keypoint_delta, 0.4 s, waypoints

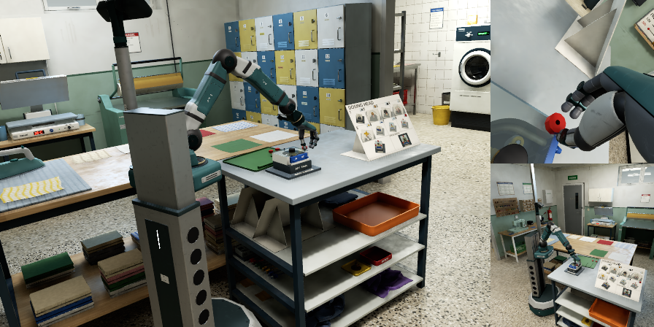R 257 507 1856, 0 100 0, 90 0 44, 23, tips 11 26 124, 24 64 125, 6 65 125. Base. Camera 624, -2 29 96, 100 8 0

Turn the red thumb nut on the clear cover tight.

R470501524506499500496499500t507505500i500500500m500501501 B500500501
